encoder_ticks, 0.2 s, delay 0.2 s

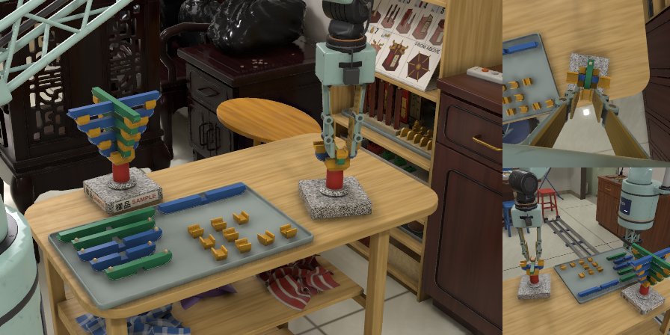R joints -20 65 66 0 49 -49, 962 338 177, 0 0 -100, 93 -36 0, 36. Torso joints 228. Base. Camera -79 -1015 923, 46 78 -43, 86 -51 -1
1821,2786,2801,2048,2605,1488,36,228,0,0,2048

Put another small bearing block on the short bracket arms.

1821,2782,2802,2048,2609,1490,42,228,0,0,2048
